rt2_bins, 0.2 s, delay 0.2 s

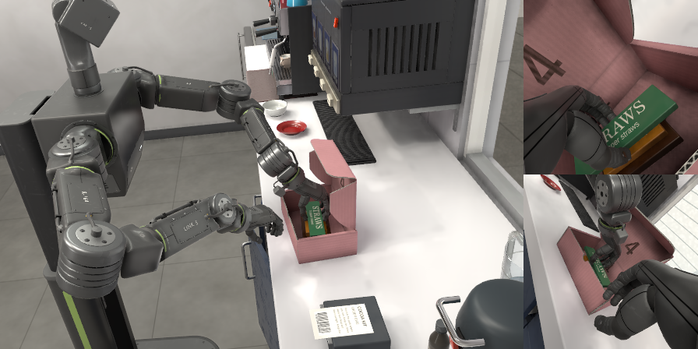R 433 -172 1009, 18 17 -97, 71 66 25, 22, tips 13 22 104, 18 57 105, 3 57 105, -10 58 102, -23 59 92. L 569 -14 934, 0 1 -100, -100 4 0, 36, tips 13 -14 104, 18 -62 106, 4 -62 105, -11 -61 102, -23 -57 92. Base. Camera 472 -1092 1725, -3 86 -51, 100 -2 -8

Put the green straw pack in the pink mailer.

0 128 128 128 128 128 128 186 128 128 128 128 128 128 128 128 128 128 128 128 128 128 128 128 128 128 128 128 128 125 128 130 128 128 126 128 128 126 128 128 126 128 128 126 128 128 128 128
